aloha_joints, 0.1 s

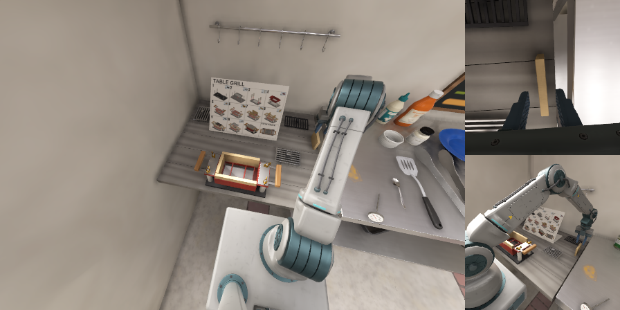R joints 11 51 -13 73 13 58 -26, 661 -198 104, 1 1 -100, 0 -100 -1, 36. Torso joints 539. Base. Camera -6 163 719, 56 11 -82, 19 -98 0
[0.190, 0.886, -0.230, 1.266, 0.221, 1.005, -0.453, 0.33, 0.539, 0.000, 0.000, 0.000]

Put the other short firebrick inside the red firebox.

[0.193, 0.918, -0.223, 1.275, 0.226, 0.965, -0.456, 0.33, 0.539, 0.000, 0.000, 0.000]
